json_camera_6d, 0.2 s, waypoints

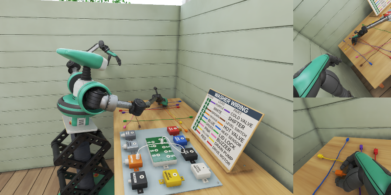R 144 63 1646, -20 46 86, 96 -9 27, 15, tips 16 26 124, 16 68 125, 6 43 74, -10 40 66, -21 39 59. L -319 -319 1630, 0 95 32, -100 0 -1, 96, tips 15 12 123, 21 -106 124, 4 -106 125, -13 -107 122, -28 -104 102. Base. Camera 594, 0 -95 -32
{"right": {"position": [0.144, 0.063, 1.646], "rotation": [-0.208, -0.882, 0.423, 0.957, -0.094, 0.274], "gripper": 0.015, "thumb": [0.016, 0.026, 0.124], "index": [0.016, 0.068, 0.125], "middle": [0.006, 0.043, 0.074], "ring": [-0.010, 0.040, 0.066], "little": [-0.021, 0.039, 0.059]}, "left": {"position": [-0.319, -0.319, 1.630], "rotation": [0.007, 0.316, -0.949, -1.000, 0.003, -0.006], "gripper": 0.096, "thumb": [0.015, 0.012, 0.123], "index": [0.021, -0.106, 0.124], "middle": [0.004, -0.106, 0.125], "ring": [-0.013, -0.107, 0.122], "little": [-0.028, -0.104, 0.102]}, "base": [0.000, 0.000, 0.000]}

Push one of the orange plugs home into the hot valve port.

{"right": {"position": [0.144, 0.064, 1.648], "rotation": [-0.202, -0.880, 0.429, 0.960, -0.091, 0.266], "gripper": 0.010, "thumb": [0.015, 0.030, 0.124], "index": [0.016, 0.064, 0.125], "middle": [0.006, 0.044, 0.075], "ring": [-0.010, 0.040, 0.066], "little": [-0.021, 0.040, 0.058]}, "left": {"position": [-0.319, -0.318, 1.630], "rotation": [0.007, 0.316, -0.949, -1.000, 0.003, -0.006], "gripper": 0.096, "thumb": [0.015, 0.012, 0.123], "index": [0.021, -0.106, 0.124], "middle": [0.004, -0.106, 0.125], "ring": [-0.013, -0.107, 0.122], "little": [-0.028, -0.104, 0.102]}, "base": [0.000, 0.000, 0.000]}
